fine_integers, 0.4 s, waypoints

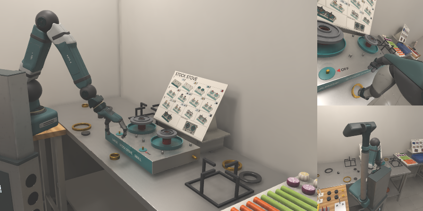R 195 -395 122, 13 1 -99, 10 -99 0, 64, tips 15 8 124, 24 87 125, 6 87 125. Base. Camera -994 -1213 695, 86 43 -29, 45 -89 1
19525,-39479,12160,-31262,-1569,-2128,6371,1528,788,12406,2378,8654,12540,646,8665,12510,0,0,0

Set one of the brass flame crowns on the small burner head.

17900,-39503,3903,-31309,-918,-2187,6384,1543,753,12407,2381,8636,12540,650,8733,12506,-1,-1,-1
